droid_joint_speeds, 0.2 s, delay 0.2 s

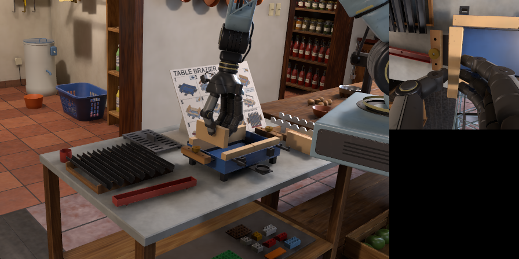R joints -19 33 -32 131 56 32 47, 543 -23 157, 4 16 -99, -28 -95 -16, 15, tips 0 -20 175, 30 19 178, 0 19 178, -30 19 178. Torso joints 629. Base. Camera -73 1109 599, 49 -80 -33, -84 -54 5

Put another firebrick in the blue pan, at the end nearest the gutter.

[0.03, 0.03, 0.09, 0.03, 0.16, -0.16, -0.09, 1.00, 0.000, 0.000, 0.000, 0.000, 0.000, 0.000, 0.000, 0.000, 0.000, 0.000, 0.000, 0.000, 0.000, 0.000, 0.000, 0.00]
